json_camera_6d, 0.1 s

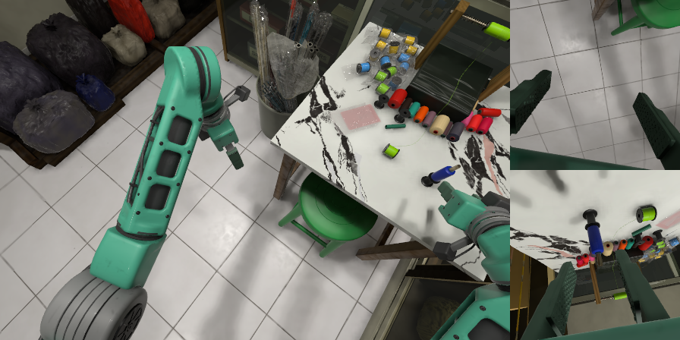R 419 47 504, 33 -34 88, -88 -44 17, 48. L -66 -59 605, 13 37 92, 46 80 -39, 104. Base. Camera 612, 0 -36 -93
{"right": {"position": [0.419, 0.047, 0.504], "rotation": [-0.333, 0.832, 0.443, -0.882, -0.441, 0.166], "gripper": 0.048}, "left": {"position": [-0.066, -0.059, 0.605], "rotation": [0.875, -0.479, 0.063, 0.464, 0.797, -0.386], "gripper": 0.104}, "base": [0.000, 0.000, 0.000]}

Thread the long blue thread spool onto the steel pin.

{"right": {"position": [0.416, 0.050, 0.494], "rotation": [-0.333, 0.836, 0.436, -0.882, -0.440, 0.170], "gripper": 0.048}, "left": {"position": [-0.066, -0.059, 0.605], "rotation": [0.875, -0.479, 0.062, 0.464, 0.798, -0.385], "gripper": 0.104}, "base": [0.000, 0.000, 0.000]}
